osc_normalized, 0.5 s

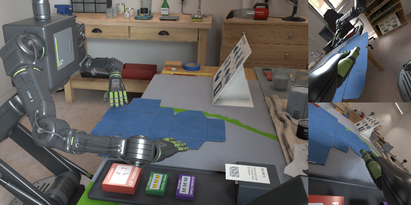R 547 -308 726, 10 31 -94, 36 87 33, 27, tips 53 105 74, 27 143 96, 4 150 107, -17 142 101, -39 120 89. L 250 130 722, 8 -26 -96, -31 91 -27, 29, tips 55 -104 74, 26 -141 101, 4 -154 102, -17 -145 97, -40 -120 89. Base. Camera 673 -1202 1324, -16 91 -38, 98 17 0

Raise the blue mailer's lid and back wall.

[0.146, 0.109, -0.200, 0.058, -0.047, 0.200, 0.43, 0.026, -0.007, 0.002, 0.000, 0.000, 0.000, 0.000, 0.000, 0.000, -0.005, -0.001, 0.000, 0.000, 0.000, 0.000, -0.093, -0.114, -0.278, -0.042, -0.034, -0.221, 0.40, 0.000, 0.000, 0.000, 0.000, 0.000, 0.000, 0.000, 0.000, 0.000, 0.000, 0.000, 0.000, 0.000, 0.000, 0.000, 0.000, 0.000, 0.000]
